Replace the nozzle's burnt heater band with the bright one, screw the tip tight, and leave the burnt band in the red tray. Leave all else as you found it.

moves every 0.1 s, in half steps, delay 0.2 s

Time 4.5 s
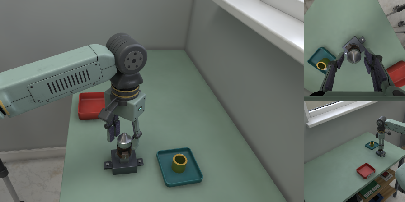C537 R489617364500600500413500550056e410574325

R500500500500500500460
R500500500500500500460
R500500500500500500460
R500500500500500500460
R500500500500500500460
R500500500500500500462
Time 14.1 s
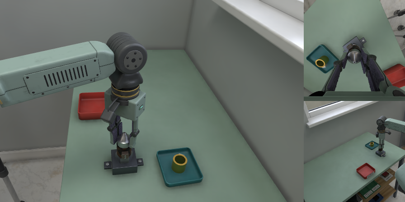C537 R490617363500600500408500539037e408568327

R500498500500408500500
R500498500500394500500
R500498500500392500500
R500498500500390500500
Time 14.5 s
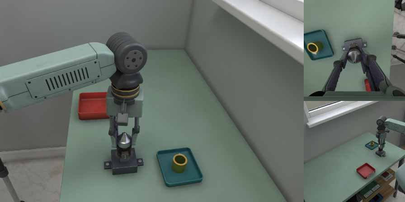C537 R490617363500600500402500481036e409572326

R500498500500392500500e513532493
R500498500500392500500
R500498500500390500500e500500500
R500498500500390500500
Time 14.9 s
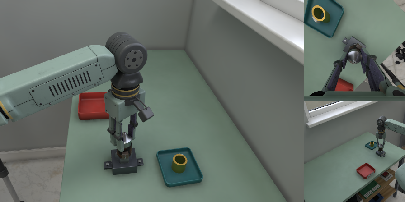C537 R490617363500600500436500423036e411577325

R500498500500390500500e500502500
R500498500500392500500e498494501
R500498500500390500500
R500500500500392500500e502504499
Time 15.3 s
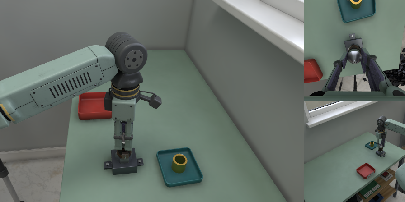C537 R490617364500600500510500400036e412579324

R500500500500390500500e500492503
R500500500500392500500
R500500500500390500500e502506499
R502500499500390500500e498494501
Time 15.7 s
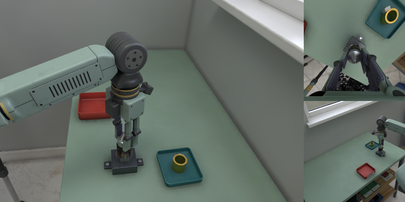C537 R490616364500600500583500444036e411578324

R502500499500392500500
R502500499500394500500e502506499
R502500499500392500500e498494501
R502500499500392500500
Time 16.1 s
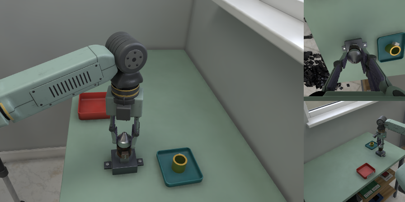C537 R490616363500600500599500511036e411578324

R502500499500392500500e503506500
R502500499500392500500e498494501
R500500500500390500500
R500500500500392500500
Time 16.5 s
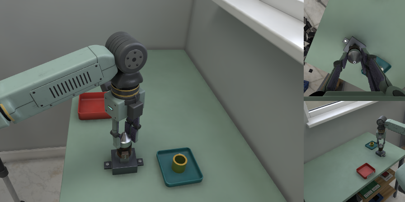C537 R490616363500600500563500578036e412579324

R500500500500394500500
R500500500500418500500
R501500502500446500500
R500500500500474500500
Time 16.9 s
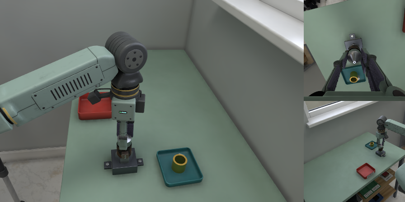C537 R490616363500600500493500600036e412581324

hold
hold
R500500500500500500511
hold
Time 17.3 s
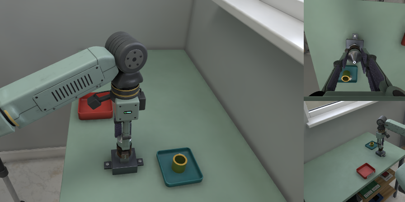C537 R490616363500600500476500597036e413582324

hold
hold
R500500500500504500500
R500500500500516500500
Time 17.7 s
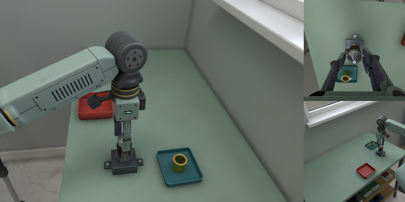C537 R490616363500600500476500597048e413582324

R500500500500534500500
R500500500500566500500e492478503
R500500500500594500500
R500498500500606500500
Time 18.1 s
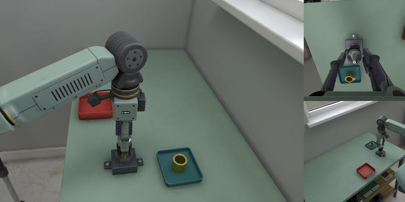C537 R490616363500600500502500600048e412580324

R500500500500612500500
R500500500500610500500
R500500500500612500500
R500498500500612500500
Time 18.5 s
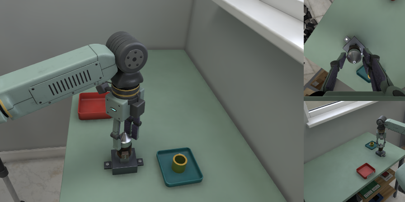C537 R490616363500600500564500577048e411576325

R500500500500610500500
R500500500499612498500
R500500500499608498500e493492500
R500498500502610499500
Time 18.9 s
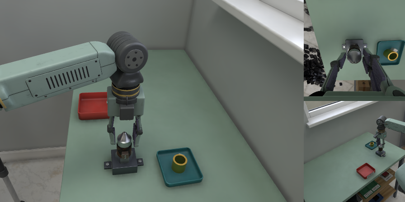C537 R490616363499600500600501507048e409570326

R500500500502610499500e500506497
R500500500500608500500
R500502500500610500500e502504499
R500500500500610500500e502504499
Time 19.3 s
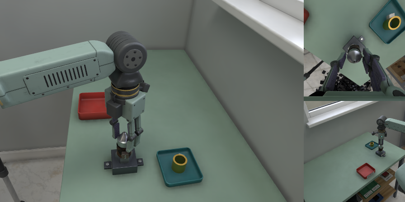C537 R490616363500600500568500427048e408568327

R500500500500612500500e500502500
R500500500500612500500e502504499
R500500500500608500500
R500500500500612500500e502504499
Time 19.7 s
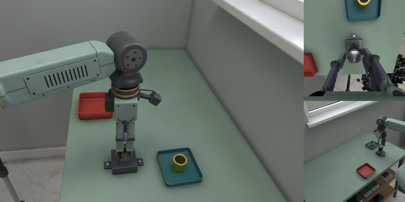C537 R490616363500600500495500400048e408569327

R500500500500610500500
R500500500500610500500e502504499
R500500500500612500500e502504499
R500500500500610500500e500500500
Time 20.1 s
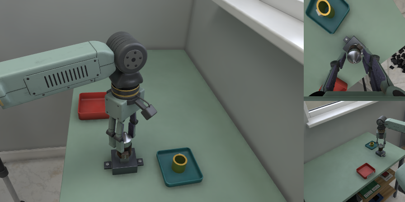C537 R490616363500600500432500427048e408569327

R500500500500610500500e502502499
R500498500500610500500
R500502500500606500500e498496501
R500500500500582500500e503508498
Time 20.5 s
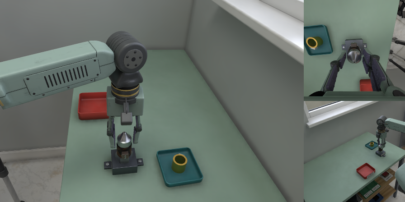C537 R490616363500600500400500497048e408569327

R500500500500552500500
R500500500500526500500
hold
hold
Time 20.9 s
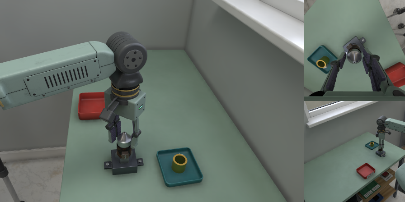C537 R490616363500600500412500548048e408569326

hold
R500500500500500500460
R500500500500500500460
R500500500500500500460
R500500500500500500460
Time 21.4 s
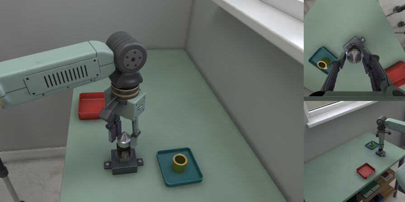C537 R490616363500600500413500549044e408569327

hold
hold
hold
hold
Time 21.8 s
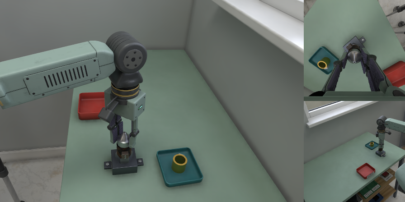C537 R490616363500600500413500549037e408569327

R500500500500492500500
R500498500500476500500
R500498500500450500500
R498498501500418500500
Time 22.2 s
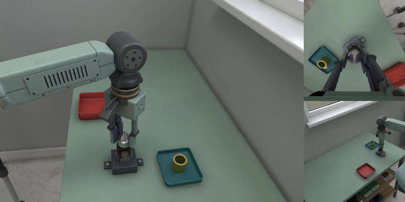C537 R490616363500600500411500545036e408569327

R498498501500396500500e511534492
R498498501500390500500
R500498500500390500500
R500500500500388500500
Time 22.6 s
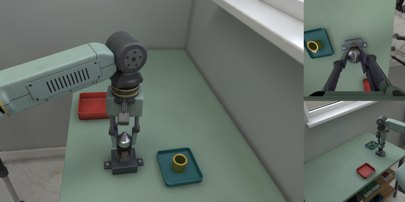C537 R490616363500600500401500487036e410573325

R500500500500388500500e504506499
R500500500500390500500
R500500500500388500500
R500500500500388500500e498496501
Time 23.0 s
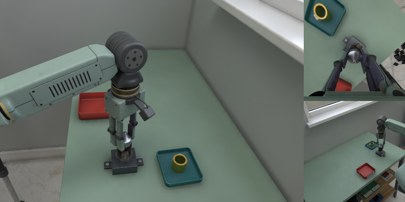C537 R490616363500600500440500420036e411578325

R500500500500388500500e494488502
R499500498500390500500
R500500500500388500500e500498500
R500500500500390500500
